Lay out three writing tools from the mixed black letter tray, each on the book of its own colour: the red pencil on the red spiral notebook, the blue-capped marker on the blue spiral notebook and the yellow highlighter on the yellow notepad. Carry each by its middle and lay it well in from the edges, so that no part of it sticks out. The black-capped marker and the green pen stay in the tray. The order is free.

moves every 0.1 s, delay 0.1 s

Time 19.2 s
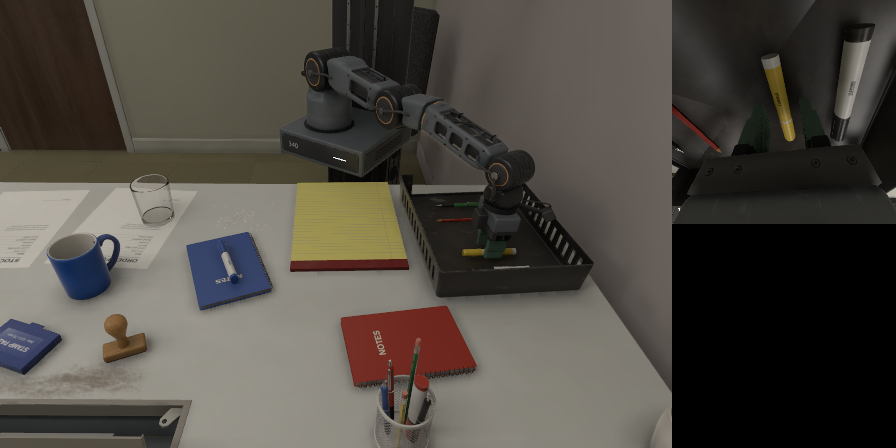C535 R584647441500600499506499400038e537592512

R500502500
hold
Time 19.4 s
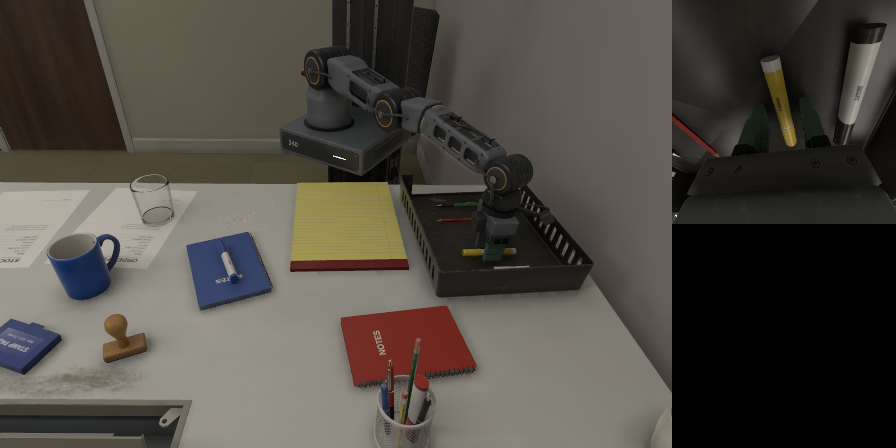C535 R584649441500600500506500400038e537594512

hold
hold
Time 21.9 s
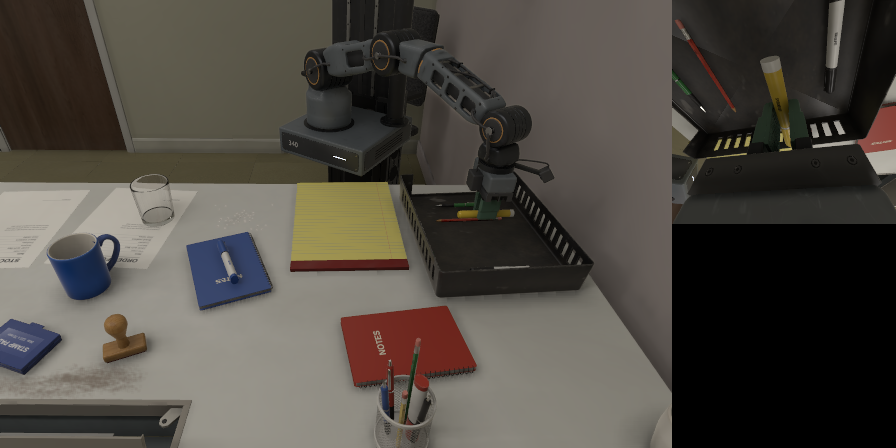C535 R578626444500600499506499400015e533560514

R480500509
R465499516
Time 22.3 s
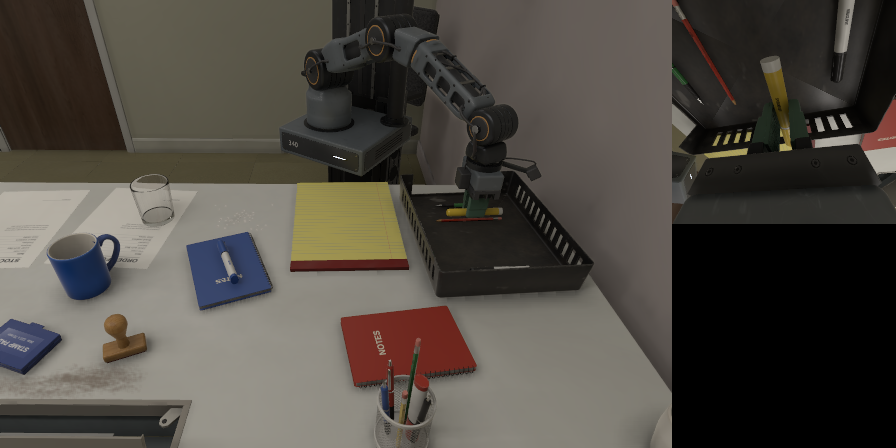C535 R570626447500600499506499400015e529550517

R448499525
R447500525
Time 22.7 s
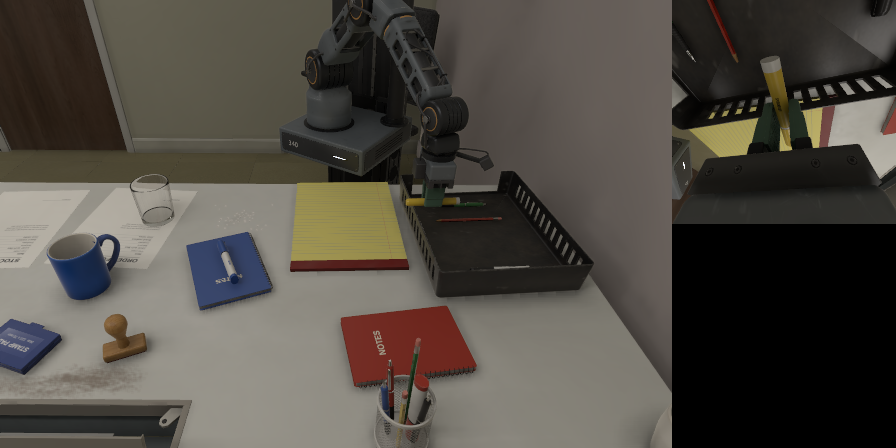C535 R549626457500600499506499400015e518534524

R448500525
R448500525
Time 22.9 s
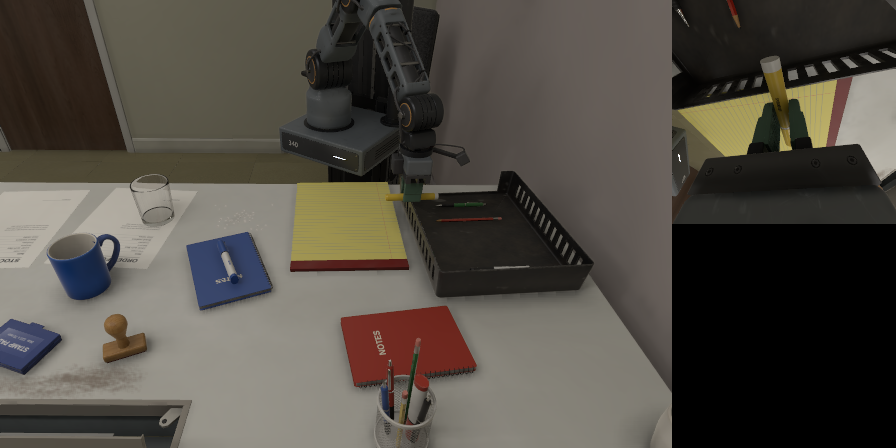C535 R538626463500600499506499400015e513528528

R448501524
R449508524
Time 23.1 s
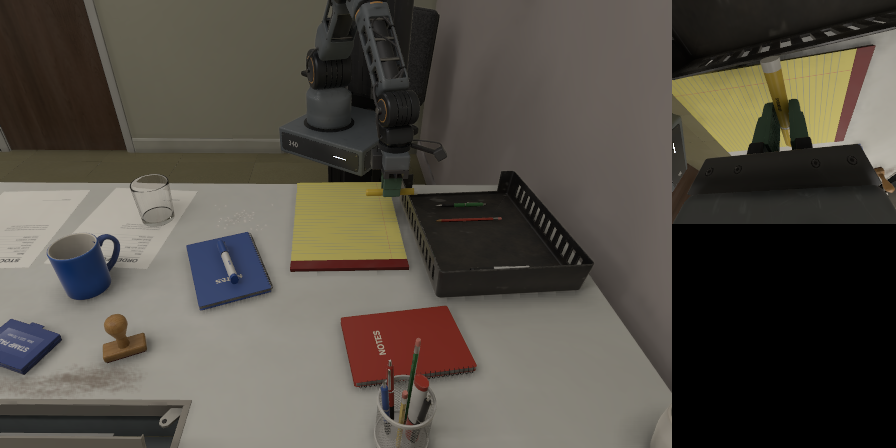C535 R527626468500600499506499400015e507524532

R453518522501500500500
R463531517
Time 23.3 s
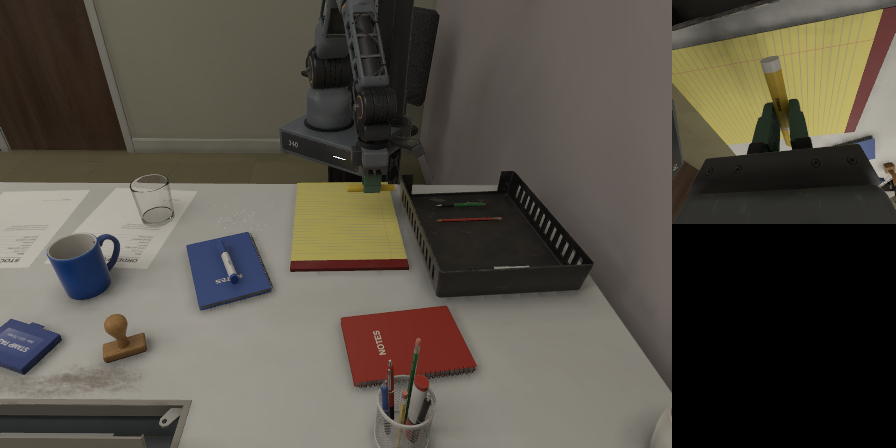C535 R517627473500600499506499400015e503521535

R475540512
R487539507
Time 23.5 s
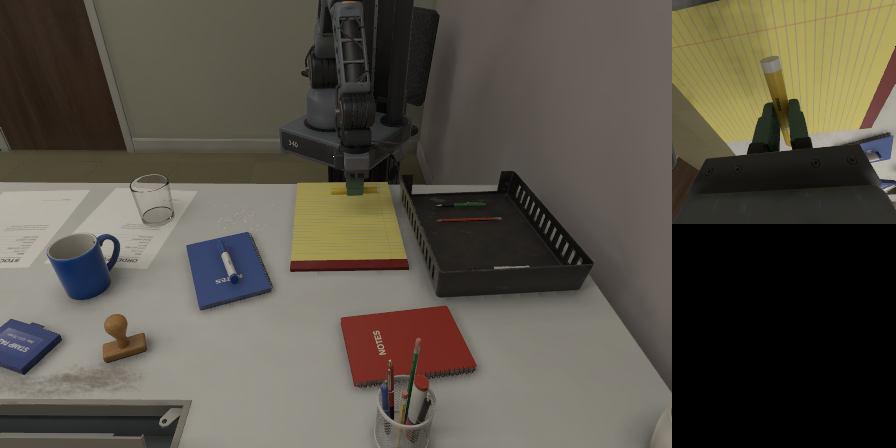C535 R508633477501600499506499400015e500521534

R495531503
R499521500
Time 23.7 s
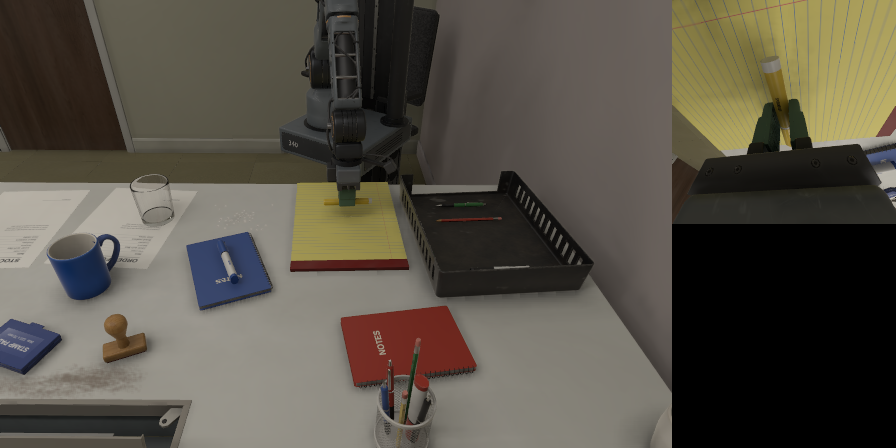C535 R505642478500600500506500400015e499524529

R500514499
R500507500
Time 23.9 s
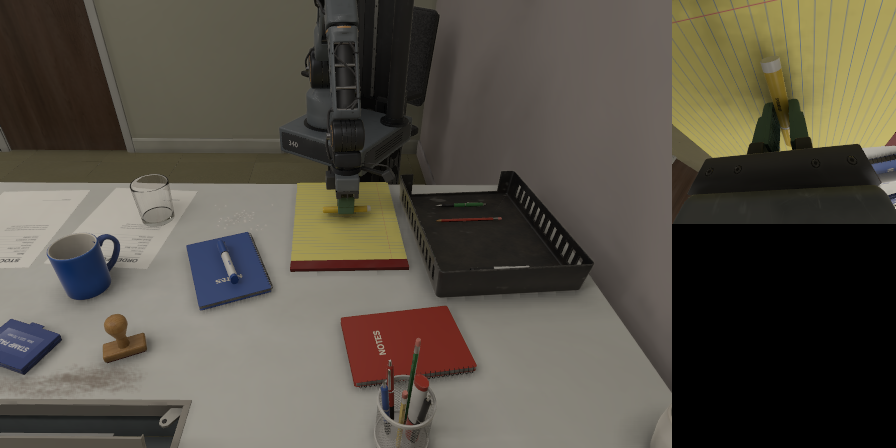C535 R505646478500600500506500400015e499527526

hold
hold
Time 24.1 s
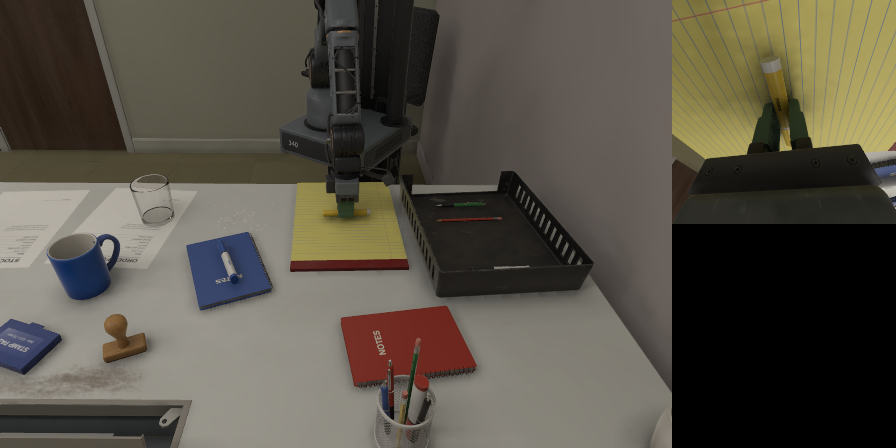C535 R505648478500600500506500400015e499528525

hold
R500500500500500500515
hold
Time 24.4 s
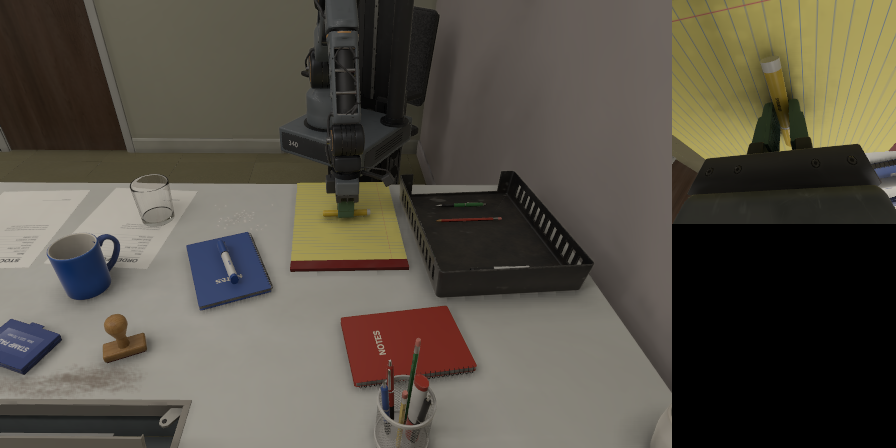C535 R505648478500600500506500400015e499528525

R500501500
hold
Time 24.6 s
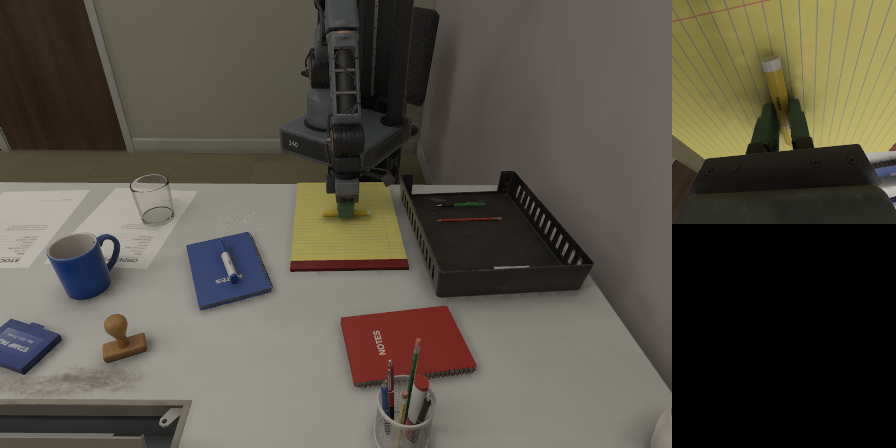C535 R505648478500600500506500400021e499528525

hold
hold
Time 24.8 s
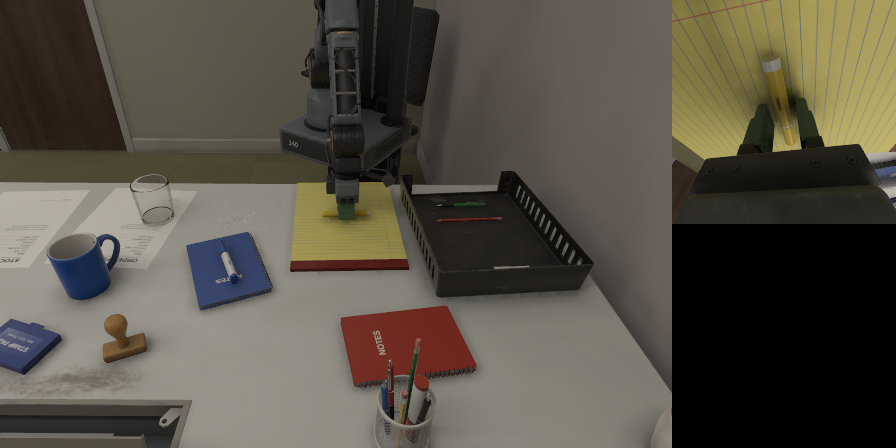C535 R505649478500600500506500400030e499528525

R500498500
R500490500
R501480500
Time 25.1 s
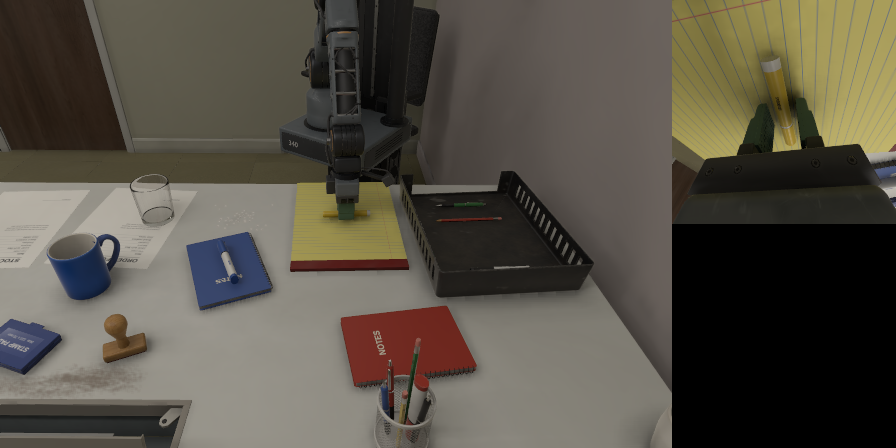C535 R505648478500600500506500400030e499528525

R503466500
R507457499
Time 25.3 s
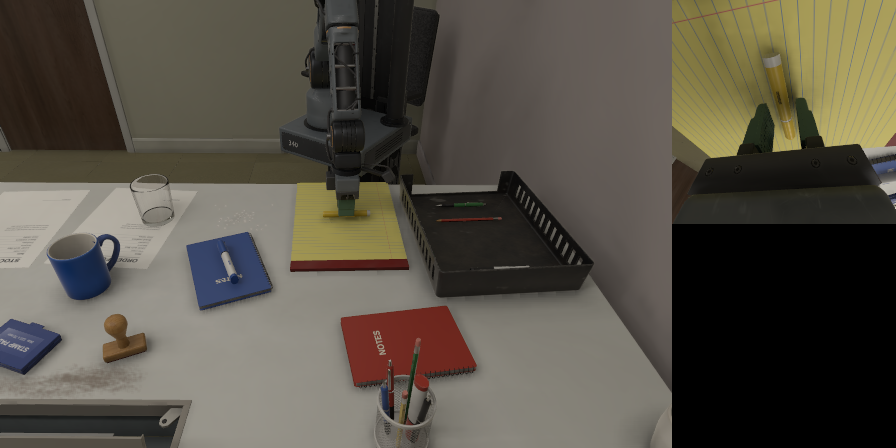C535 R505644478500600499506499400030e499526527

R519456498
R533463497
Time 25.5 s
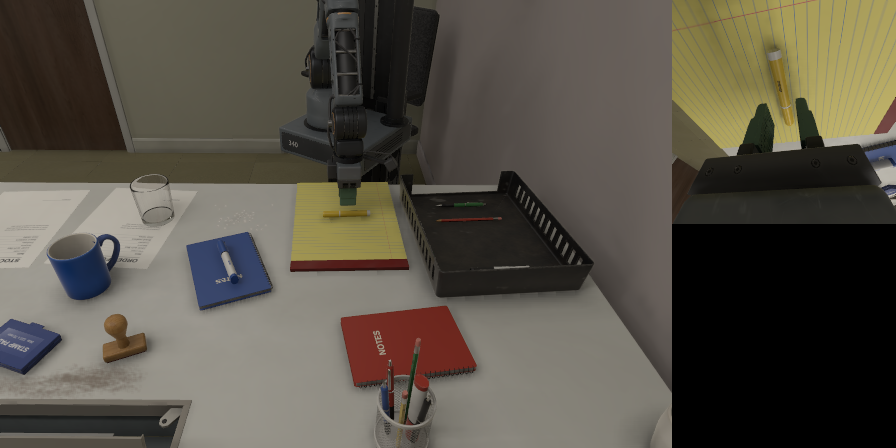C535 R506636478500600499506499400030e499522533

R545478497
R552491497
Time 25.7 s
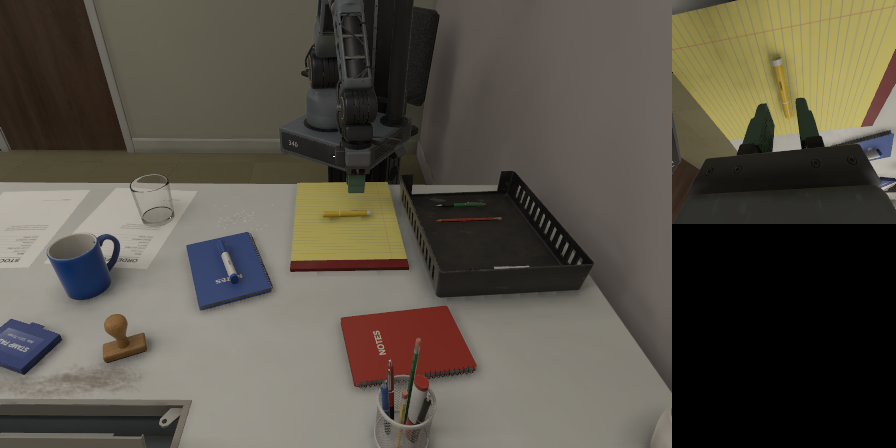C535 R512627478500600499506499400030e501519537

R554499496
R555501496
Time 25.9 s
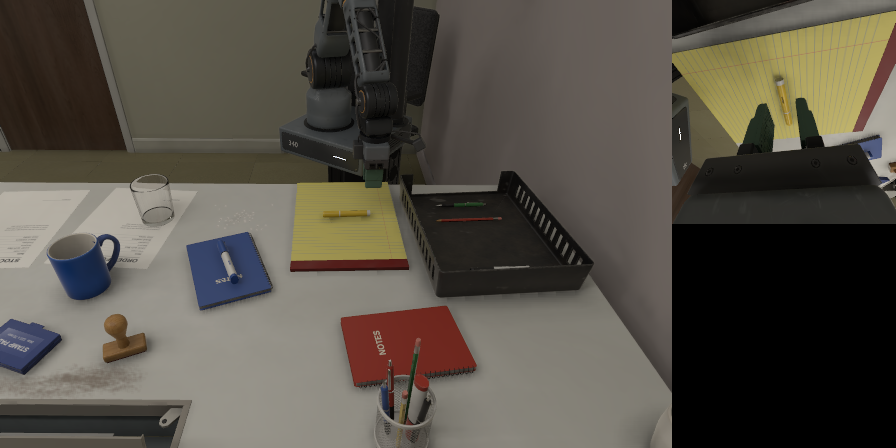C535 R523625477500600500506500400030e505519538

R555501497
R555502497
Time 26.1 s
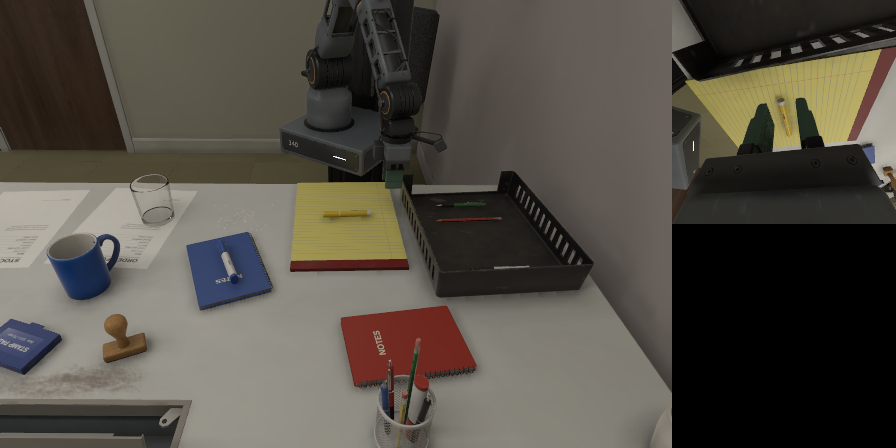C535 R535625476500600500506500400030e510521536

R555503496
R554506496
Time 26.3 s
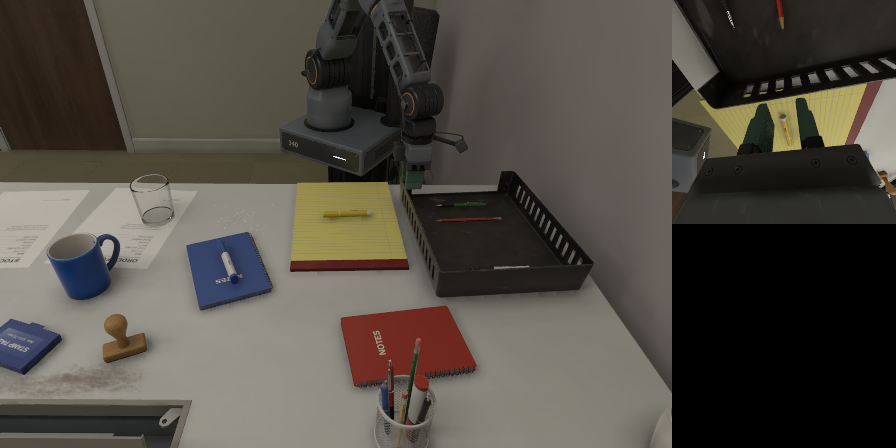C535 R546625476500600500506500400030e515524535

R550513497
R545519497500499500500
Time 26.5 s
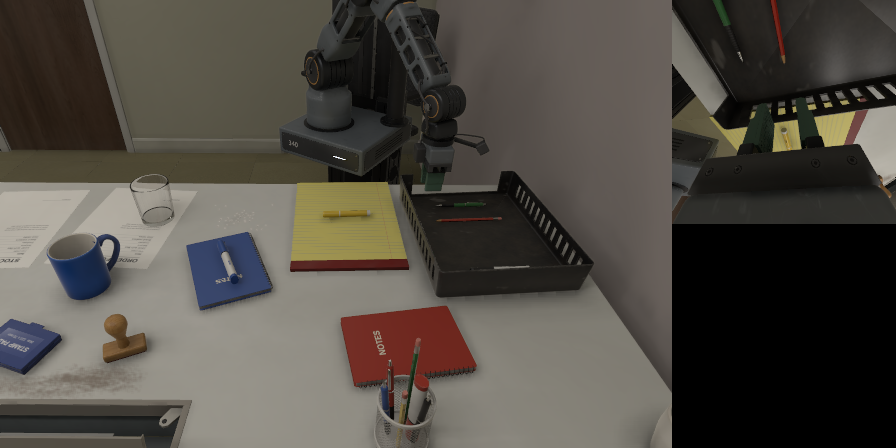C535 R558626475500600500506500400030e521528533

R533520498
R521517499
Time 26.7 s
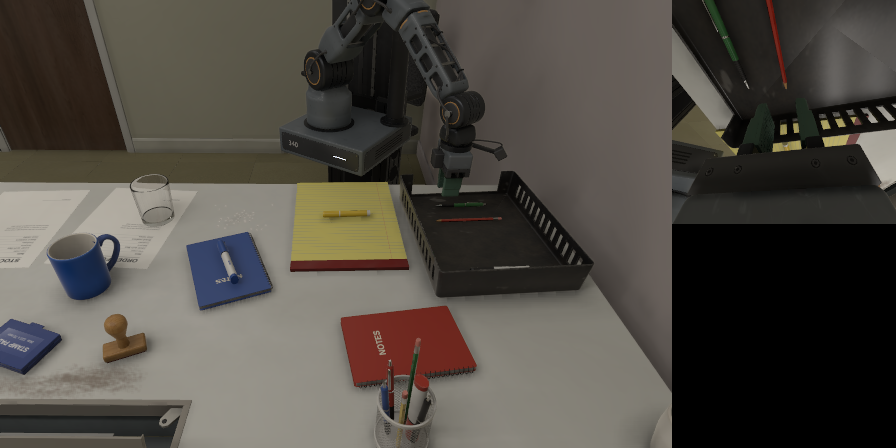C535 R567630474499600500506500400030e527533531

R510510499
hold
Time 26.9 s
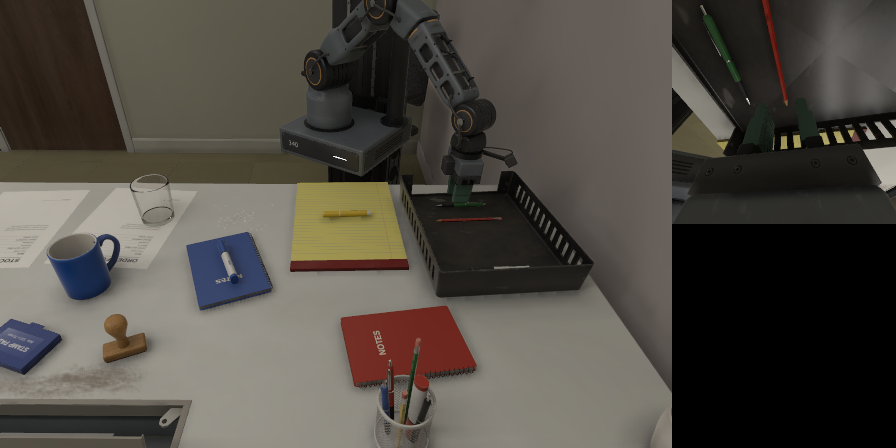C535 R572634474499600500506500400030e530536529

hold
hold
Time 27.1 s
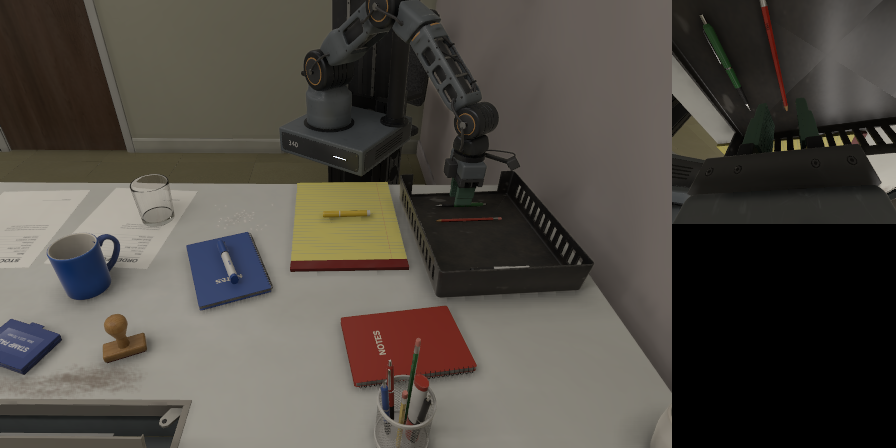C535 R573635474500600500506500400030e531537529

hold
R505506500
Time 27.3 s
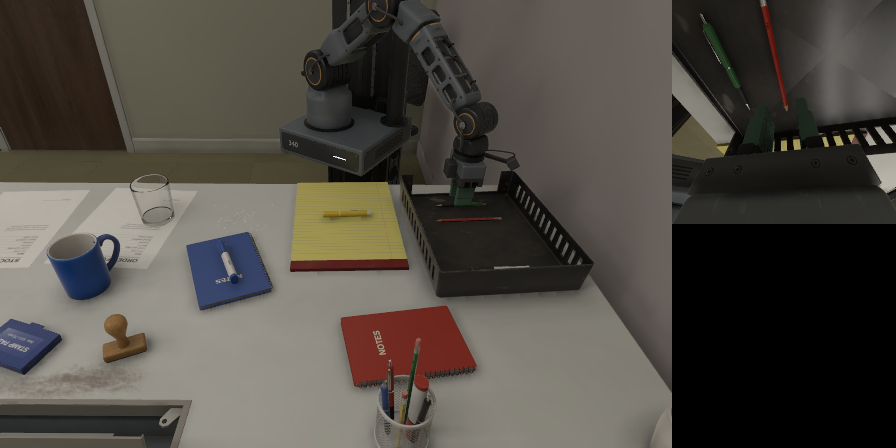C535 R573635474500600500506500400030e531537529

R511513501
R516521502
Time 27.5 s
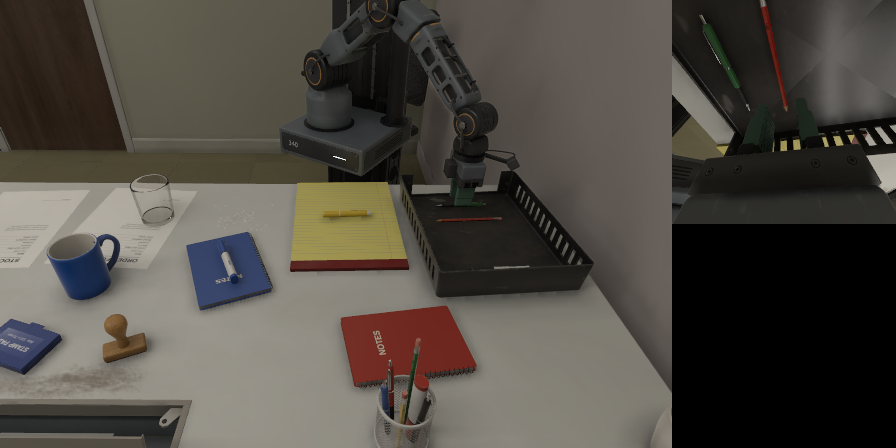C535 R574635474500600500506500400030e531538528

R518524502
R514524502
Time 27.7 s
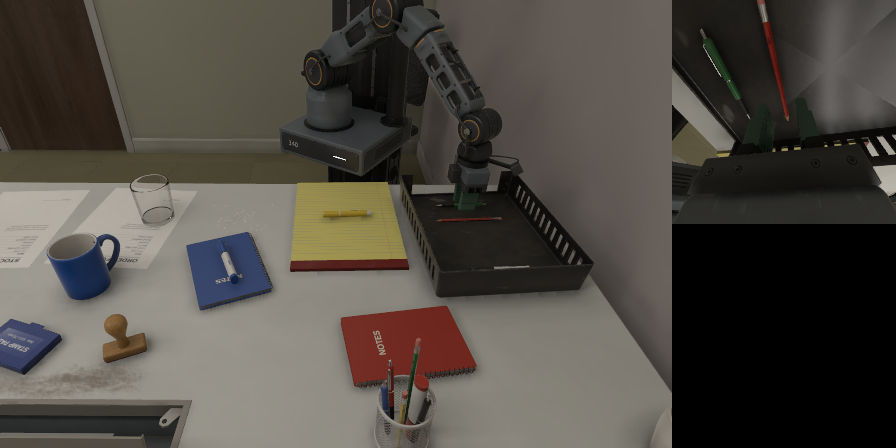C535 R577639474500600500506500400030e534541527

R509522501
R504517500
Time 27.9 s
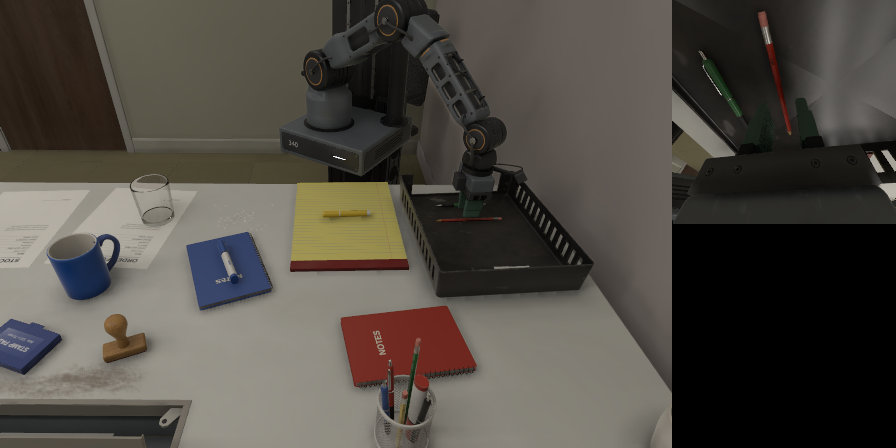C535 R580645475499600500507500400030e537545526

R501512500
R500506500
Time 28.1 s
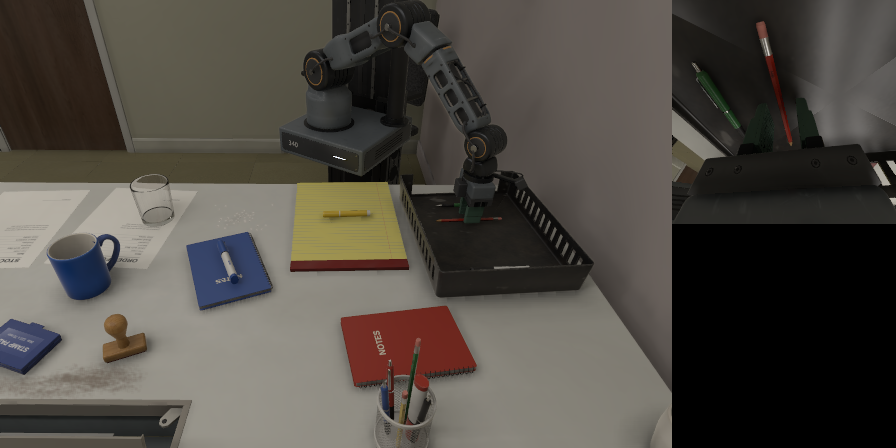C535 R581649474500600500506500400030e538548525

hold
hold
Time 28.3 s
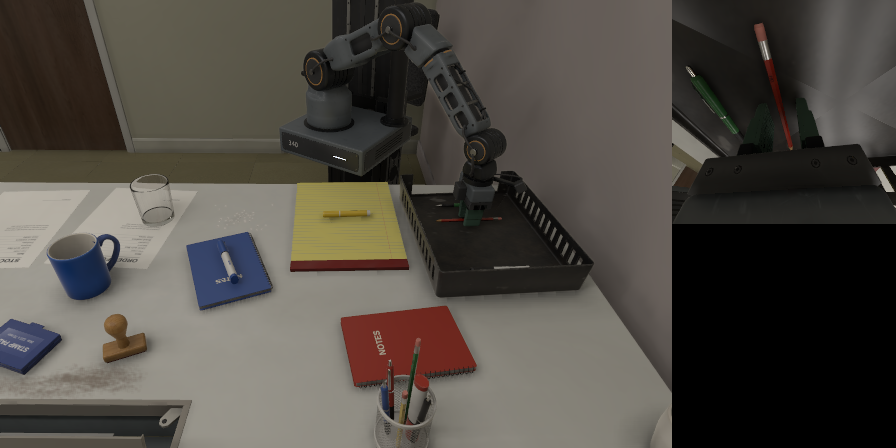C535 R581650475500600500506500400030e538548525

R500500500500500500470
hold
hold
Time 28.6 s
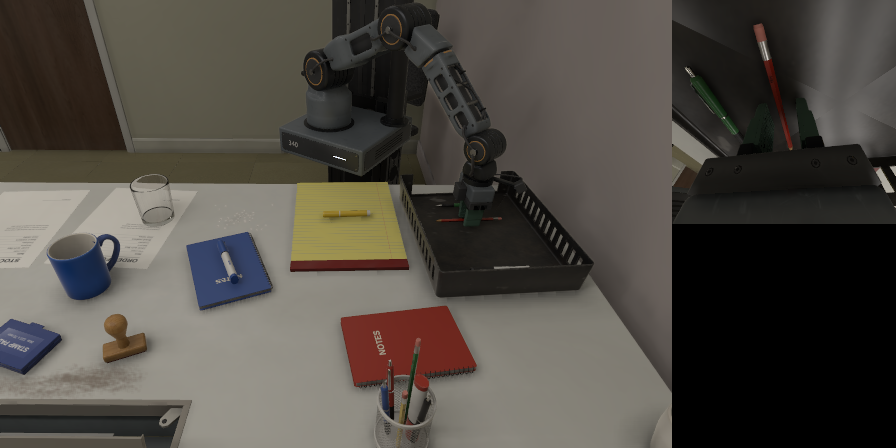C535 R582650474500600500506500400030e538549525

hold
hold
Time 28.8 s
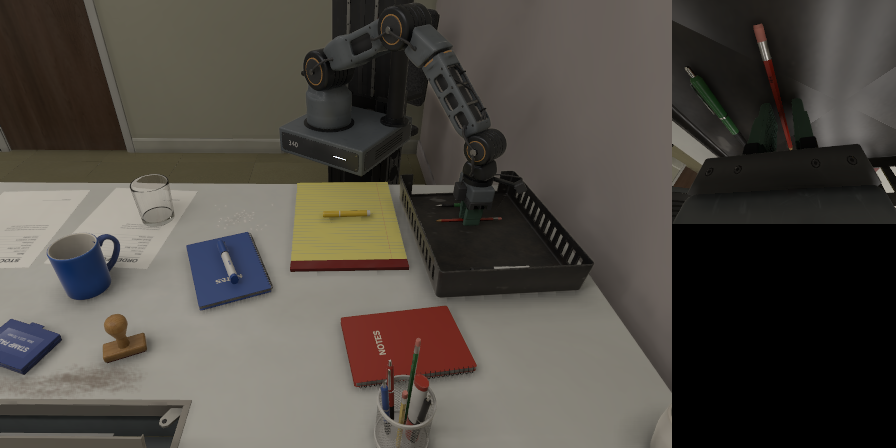C535 R582650474500600500506500400018e538549525

hold
hold
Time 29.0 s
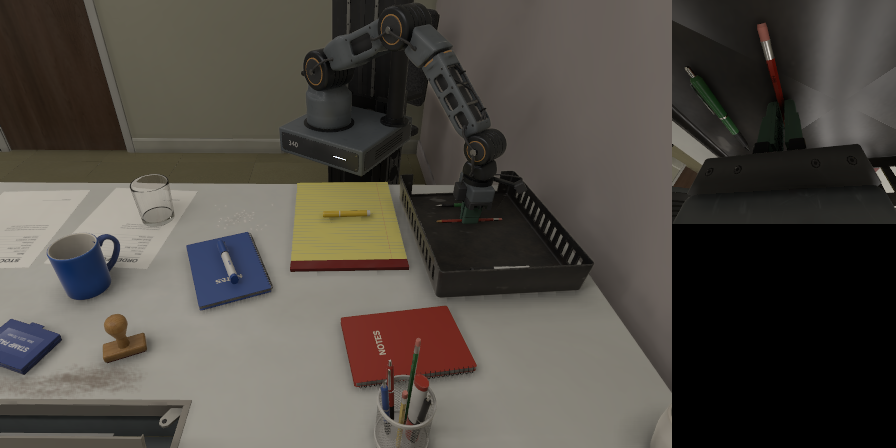C535 R582650474500600500506500400006e538549525

hold
R500498500
R500491500
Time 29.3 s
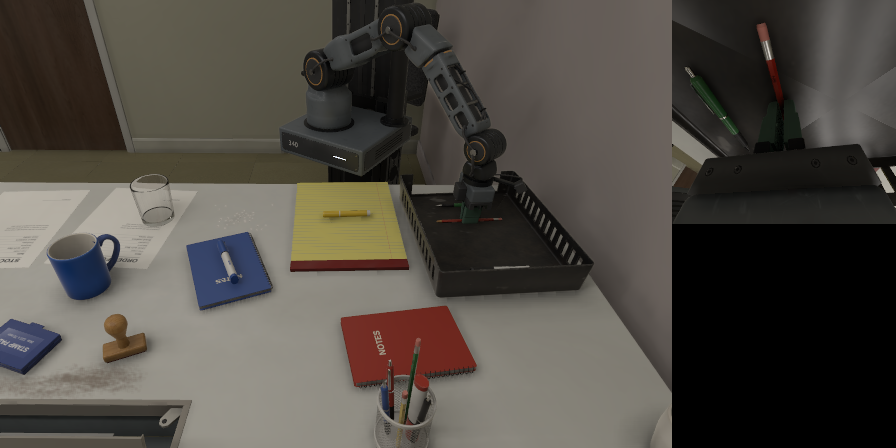C535 R582650474500600500506500400006e538549525

R500481500
R500468500
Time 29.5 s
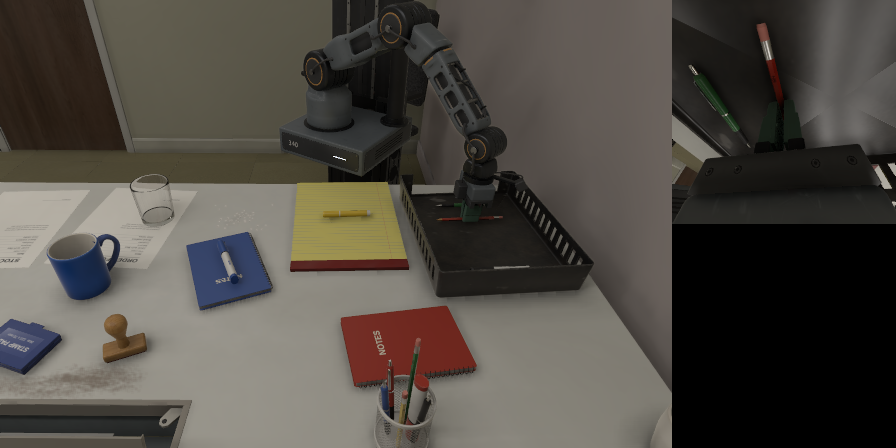C535 R582648474500600500506500400006e538548525

R499460500
R497456496
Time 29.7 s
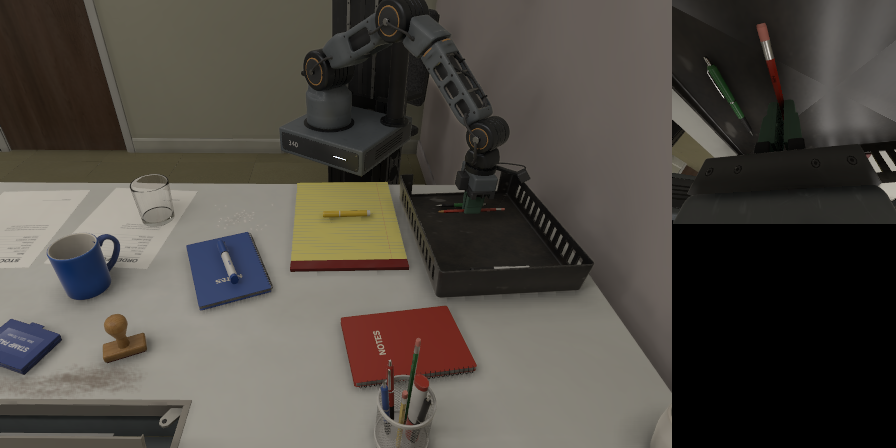C535 R582641474500600500506500400006e537544527

R494460491
R492472485
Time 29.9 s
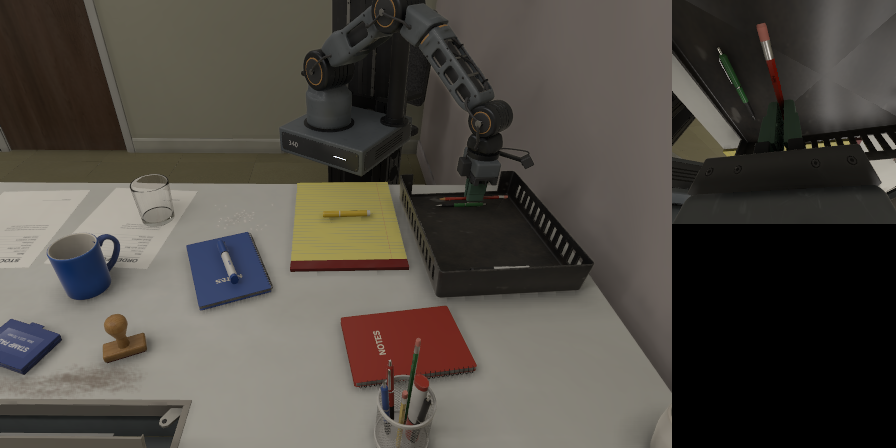C535 R581631473500600500507500400006e534540529

R492486484
R495496489
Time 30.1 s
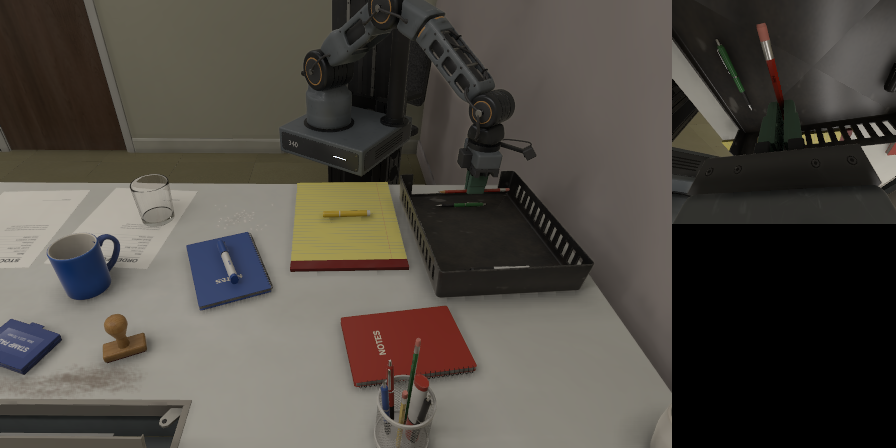C535 R579626470500600500507500400006e532538529

R498499496
hold
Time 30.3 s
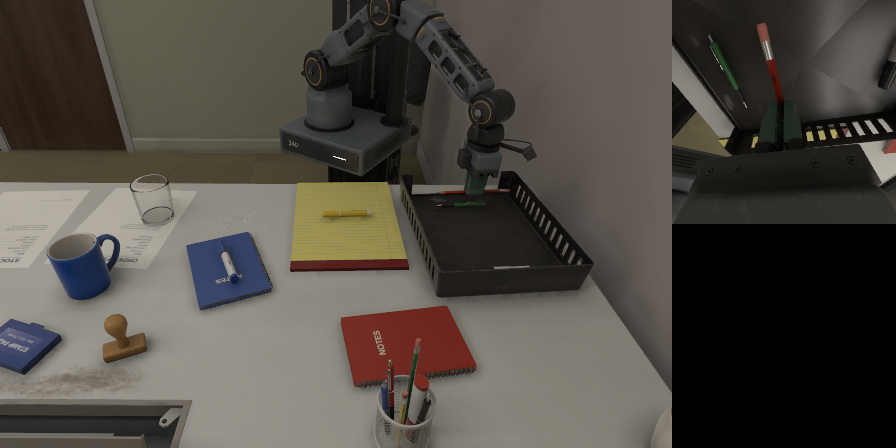C535 R578626468500600500507500400006e532539528

hold
R495500492498500500500
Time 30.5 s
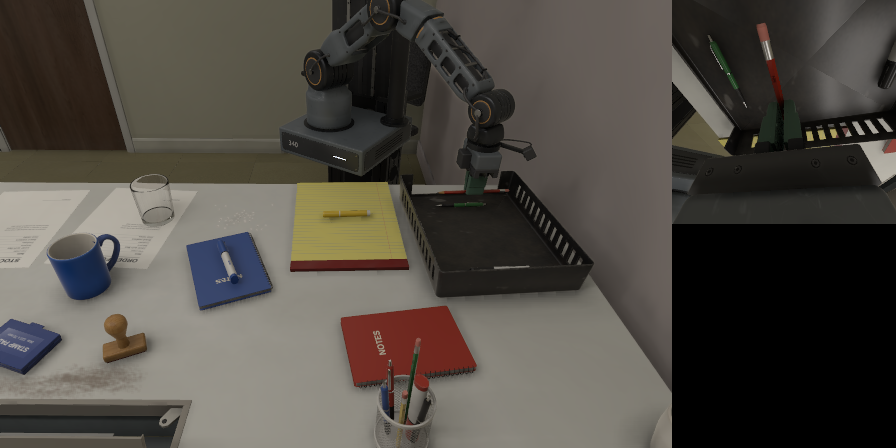C535 R578626468500600500507500400006e532539528

R489500483496500499500
R481499471494499499500
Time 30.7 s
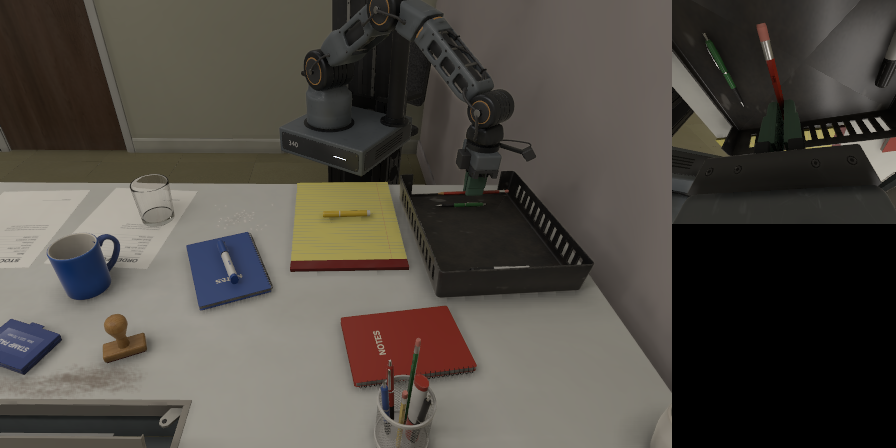C535 R577626466500600498507498400006e532539528

R477499463492499499500
R474499457491499500500
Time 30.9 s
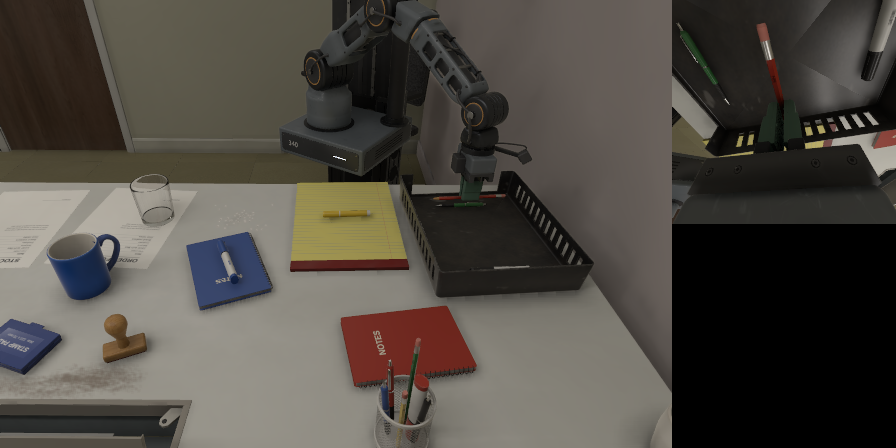C535 R573626460501600494507494400006e530539526

R472498455490499500500
R471498454489499499500
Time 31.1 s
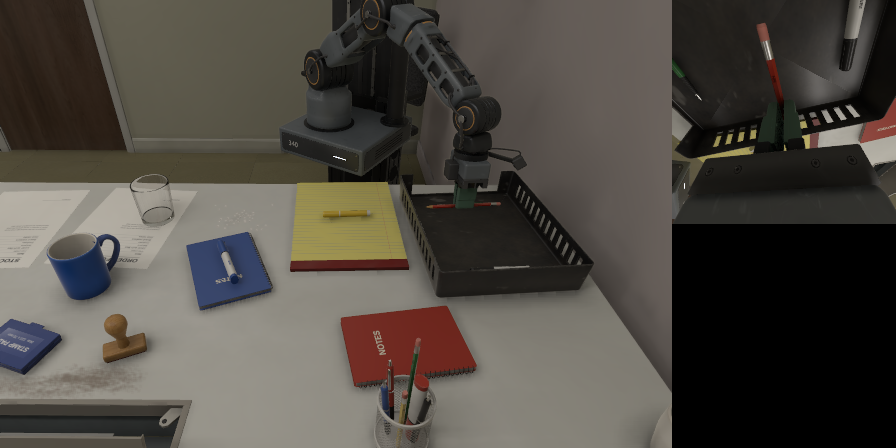C535 R567625451501599487508487401006e527540523

R471498454489498499500
R471498454490498499500
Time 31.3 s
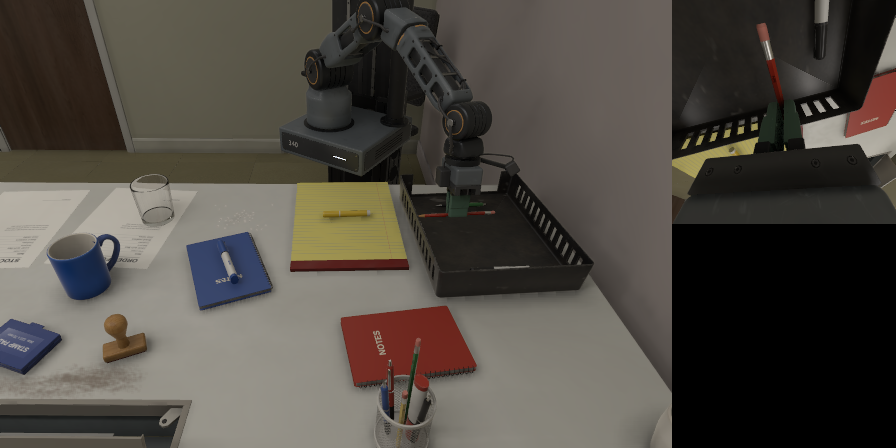C535 R561625441502598480509480402006e525542520

R471499454490499499500
R471499454490499499500
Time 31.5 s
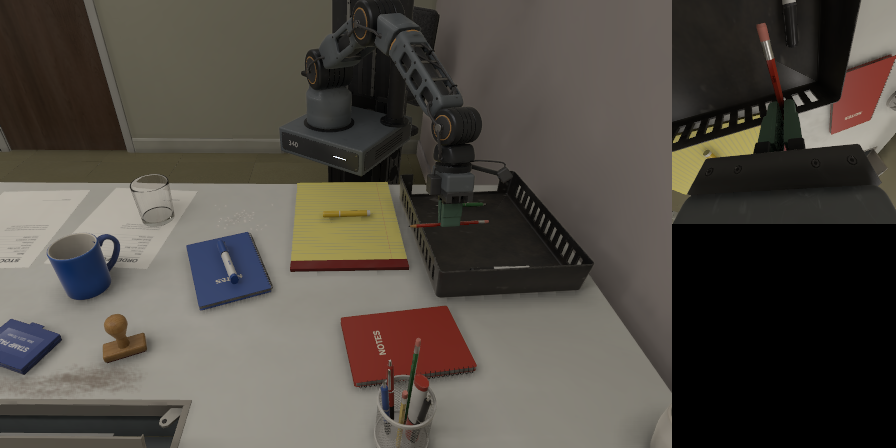C535 R555625431503596473510473404006e522545517

R472498454490499499500
R472498454489498499500
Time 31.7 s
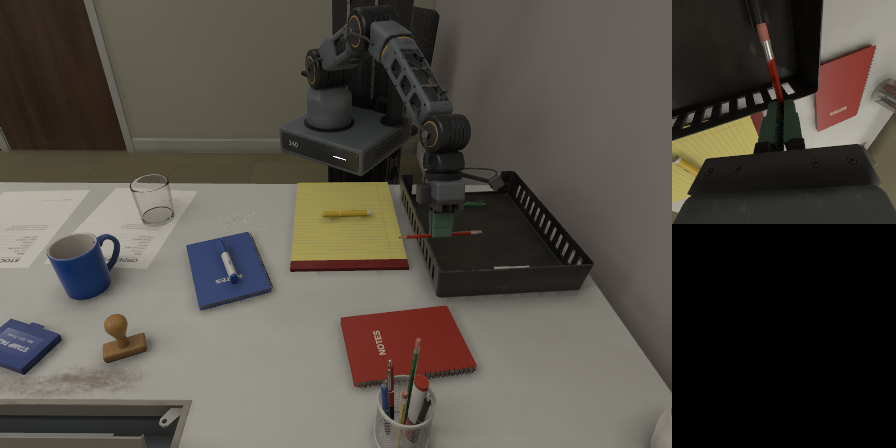C535 R549624422504594467510466406006e519548513

R472499455489498499500
R472500455490499498500
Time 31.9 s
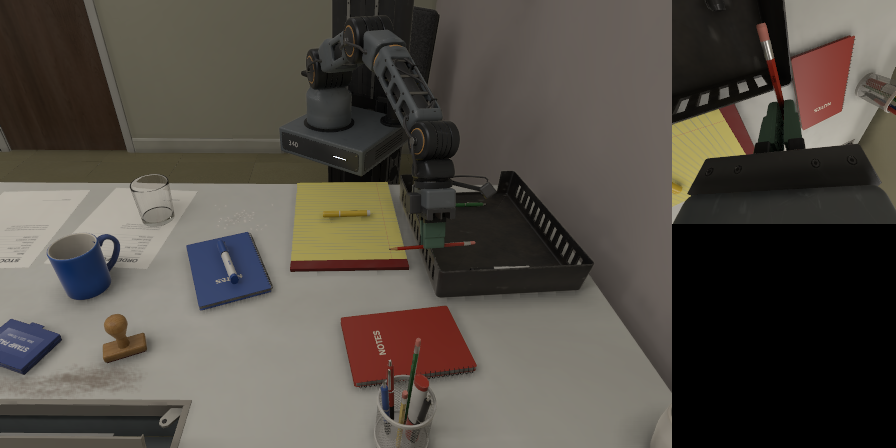C535 R543624412505591459512459409006e516552510

R472503455490499498500
R474513457490499499500
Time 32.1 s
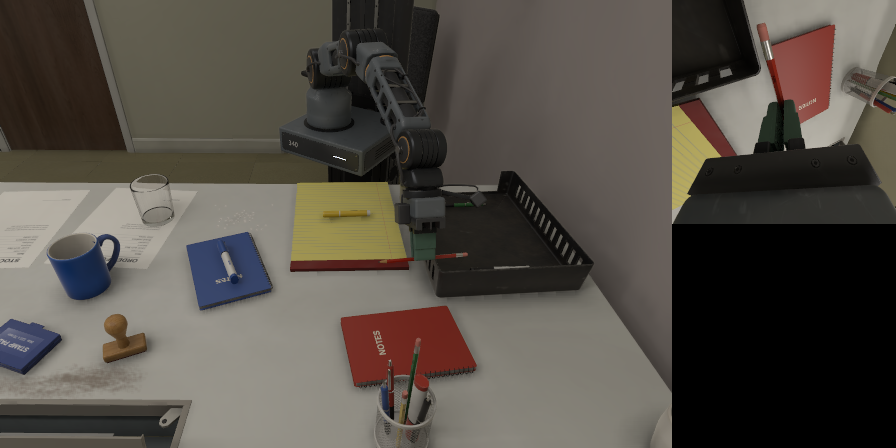C535 R537624403506588454511453412006e513558506

R477524462490499499500
R484535473490498498500
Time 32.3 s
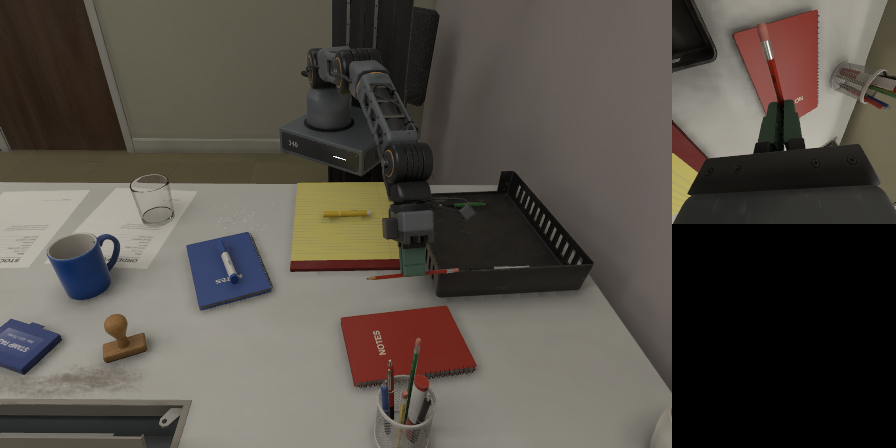C535 R532627394507585448512447416006e511568502

R490539484491498498500
R496534493494499499500
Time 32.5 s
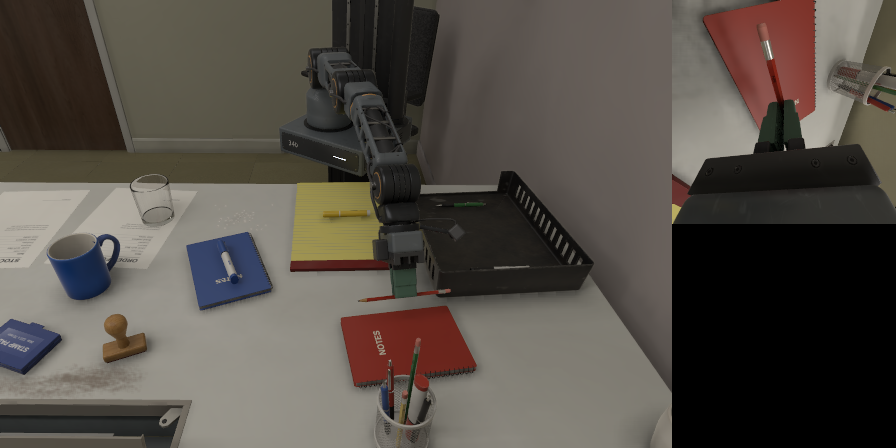C535 R528635389509581442512441420006e509579500

R499528498497500500500
R501520500
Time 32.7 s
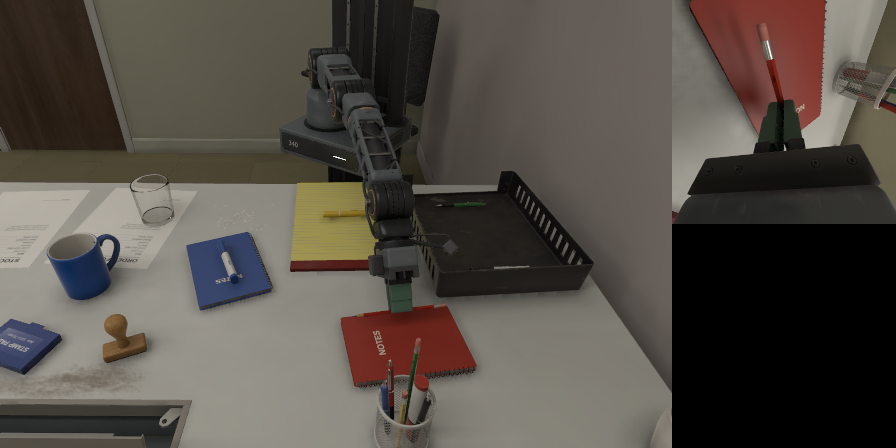C535 R528642388510579439513438422006e508584500

R501513500
R501507500
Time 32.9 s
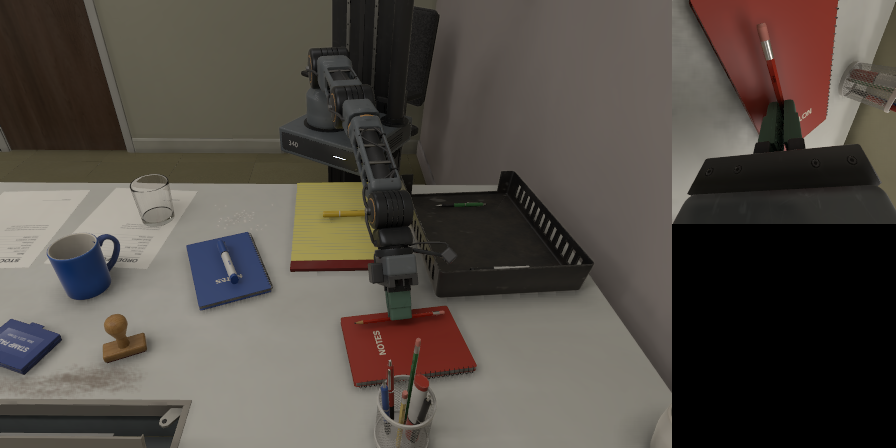C535 R528645388509578439513438423006e508587500

hold
hold
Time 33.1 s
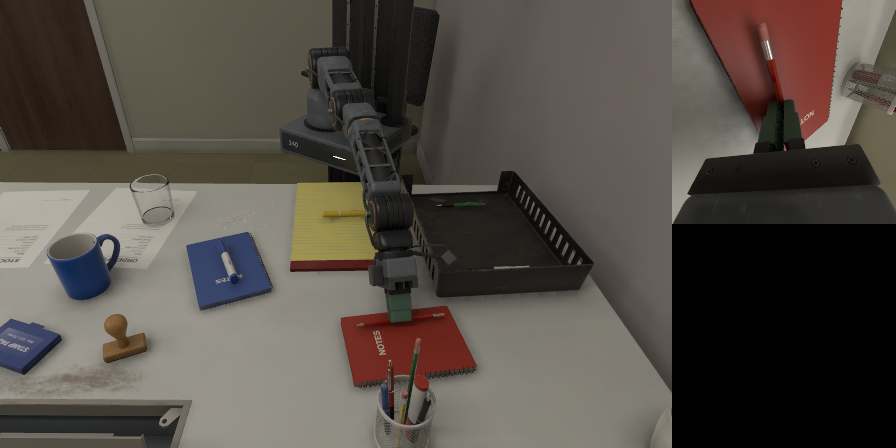C535 R528646388509578439513438423006e508590500

R500501501500500500510
R500501500500500500507
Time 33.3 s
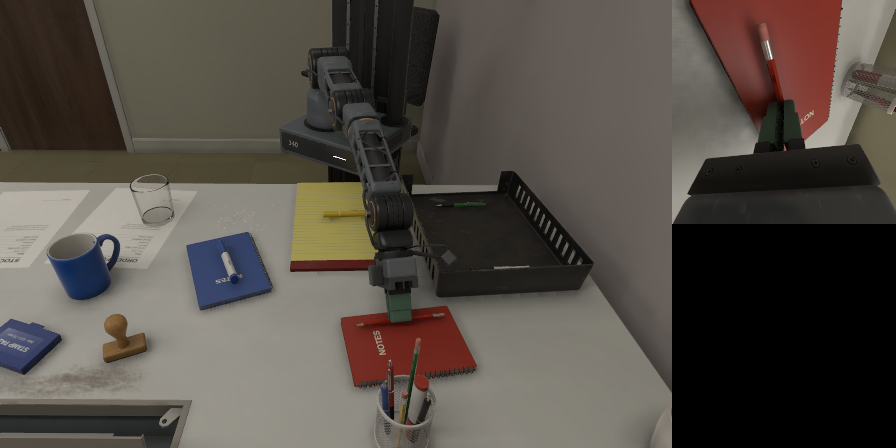C535 R528646388509578439512438423006e508590500

hold
hold
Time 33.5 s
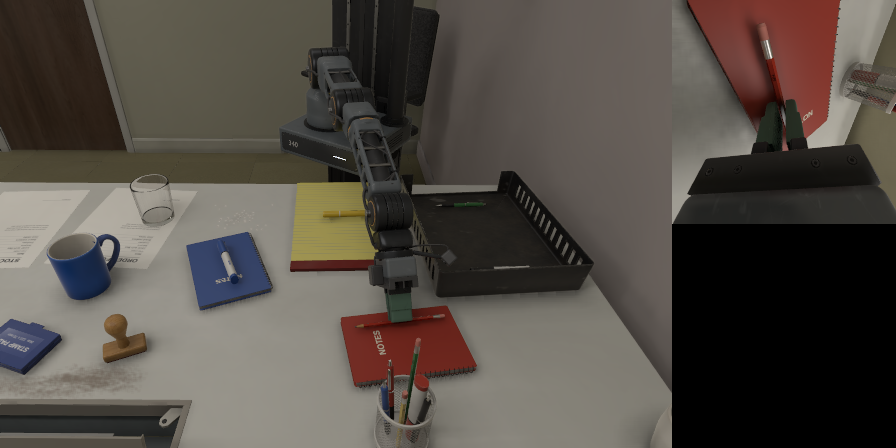C535 R528646387510578438512437423013e508589500

hold
hold
